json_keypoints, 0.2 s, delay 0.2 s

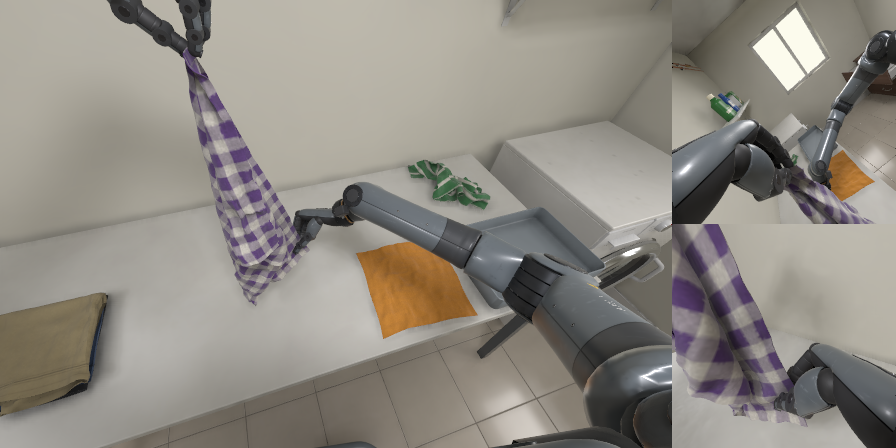R 571 39 1018, -44 56 -71, 78 62 0, 0, tips 15 40 125, 24 49 125, 6 50 125, -13 48 121. L 512 116 1483, 5 -25 -97, -12 96 -25, 0, tips 17 -45 121, 24 -57 124, 6 -57 124, -13 -53 121. Base. Head -7 49. Camera 129 -10 1595, 66 -8 -75, -12 -99 0
{"right": {"points": [623.2, -27.4, 1102.8, 562.8, 33.0, 1018.0, 578.4, 45.4, 1018.1], "thumb": [15.4, 40.2, 124.5], "index": [23.7, 49.4, 124.6], "middle": [5.6, 49.7, 125.2], "ring": [-12.6, 47.7, 121.3]}, "left": {"points": [506.2, 145.4, 1598.7, 511.2, 125.3, 1480.1, 513.5, 106.0, 1485.1], "thumb": [16.5, -44.7, 120.6], "index": [24.4, -57.0, 124.0], "middle": [5.6, -56.8, 123.5], "ring": [-13.1, -53.1, 121.2]}, "base": [0.0, 0.0, 0.000], "head": [-0.119, 0.849]}

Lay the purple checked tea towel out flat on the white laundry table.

{"right": {"points": [624.4, -47.1, 1139.7, 572.9, 17.7, 1052.2, 589.6, 28.7, 1052.9], "thumb": [21.2, 72.6, 109.6], "index": [21.7, 31.2, 115.8], "middle": [5.6, 39.7, 119.9], "ring": [-12.6, 47.9, 121.3]}, "left": {"points": [500.0, 195.9, 1597.9, 513.3, 176.4, 1479.9, 515.1, 156.9, 1485.0], "thumb": [20.0, -63.6, 111.6], "index": [23.4, -42.2, 117.8], "middle": [5.6, -51.2, 121.1], "ring": [-13.3, -53.8, 121.3]}}
